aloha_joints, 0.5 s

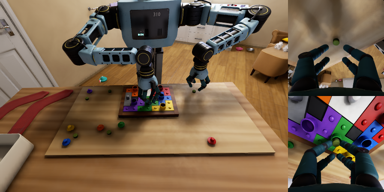R joints 73 25 -85 107 -112 87 140, 420 -11 74, 12 8 -99, -53 85 0, 15, tips 19 -15 131, 19 16 131, -19 9 129, -19 -10 128. L joints 91 70 -112 135 -99 88 -67, 291 261 56, -18 16 -97, -69 -73 0, 35, tips 19 25 131, 19 -26 132, -19 -25 131, -19 25 131. Torso joints 676. Base. Camera 881 -23 522, -74 -3 -67, 0 100 -4
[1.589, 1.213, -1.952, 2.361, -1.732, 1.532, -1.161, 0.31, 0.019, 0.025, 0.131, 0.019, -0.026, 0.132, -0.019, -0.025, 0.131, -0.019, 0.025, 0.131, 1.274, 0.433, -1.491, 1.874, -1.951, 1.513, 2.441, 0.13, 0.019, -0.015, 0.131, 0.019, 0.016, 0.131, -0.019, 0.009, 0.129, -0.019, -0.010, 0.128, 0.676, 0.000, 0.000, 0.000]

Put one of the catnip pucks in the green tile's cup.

[1.589, 1.213, -1.952, 2.361, -1.732, 1.533, -1.160, 0.31, 0.019, 0.026, 0.131, 0.019, -0.026, 0.132, -0.019, -0.024, 0.130, -0.019, 0.024, 0.131, 1.276, 0.437, -1.489, 1.878, -1.946, 1.515, 2.431, 0.28, 0.019, -0.024, 0.131, 0.019, 0.024, 0.132, -0.019, 0.021, 0.131, -0.019, -0.021, 0.130, 0.676, 0.000, 0.000, 0.000]
